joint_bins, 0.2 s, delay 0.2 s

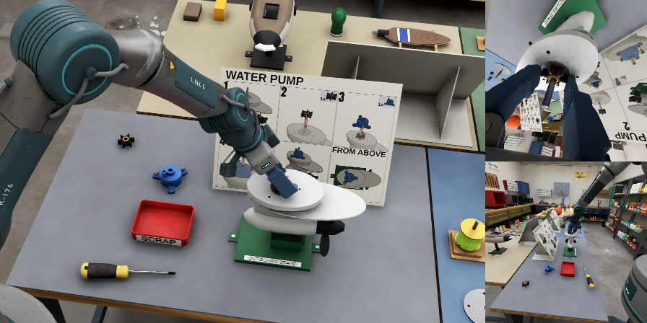R joints 19 36 103 -42 15 58, 642 -261 218, 38 -32 -87, 63 78 -1, 42. Torso joints 267. Base. Camera -181 -582 1192, 61 30 -73, 47 -88 3

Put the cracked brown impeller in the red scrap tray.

128 128 128 129 128 127 93 128 128 128 128
